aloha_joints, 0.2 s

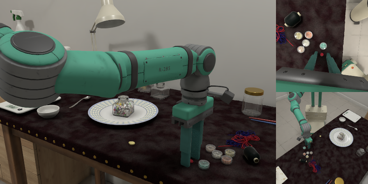R joints 37 66 -80 66 64 -88 82, 762 -61 12, 0 0 -100, -82 -58 0, 40. Camera 487 -673 419, 19 93 -31, 98 -21 -1
[0.638, 1.143, -1.403, 1.145, 1.114, -1.539, 1.431, 0.31]

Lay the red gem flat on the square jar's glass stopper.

[0.638, 1.143, -1.404, 1.146, 1.113, -1.538, 1.432, 0.00]
